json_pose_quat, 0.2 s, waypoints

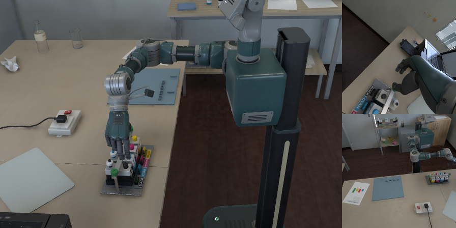R 475 173 950, -1 1 -100, 5 100 0, 34, tips 14 22 124, 23 71 126, 6 72 125, -10 40 66, -22 39 59. Base. Camera 315 1150 1768, 0 -82 -57, -100 3 -5
{"arm": {"position": [0.475, 0.173, 0.950], "rotation": [0.004, -0.026, -1.000, -0.003], "gripper": 0.034, "thumb": [0.014, 0.022, 0.124], "index": [0.023, 0.071, 0.126], "middle": [0.006, 0.072, 0.125], "ring": [-0.010, 0.040, 0.066], "little": [-0.022, 0.039, 0.059]}, "base": [0.000, 0.000, 0.000]}

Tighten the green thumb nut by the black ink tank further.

{"done": true}
